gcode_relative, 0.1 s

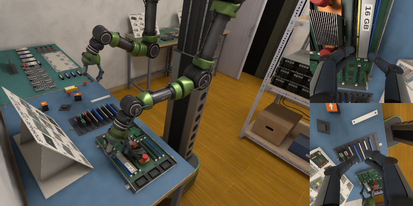R 439 -242 212, -5 2 -100, -94 34 5, 13, tips 0 -16 145, 12 15 147, -12 15 147. L 556 130 39, -3 0 -100, 100 -4 -3, 33, tips 0 25 145, 12 -25 147, -12 -24 146. Base. Camera 877 606 702, -61 -55 -57, -71 70 7

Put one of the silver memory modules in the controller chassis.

T1 G91 G1 X0.0 Y0.0 Z0.0 A0.0 B0.0 C0.0 S12.9
T2 G91 G1 X0.0 Y0.0 Z-2.5 A0.0 B0.0 C0.0 S33.2
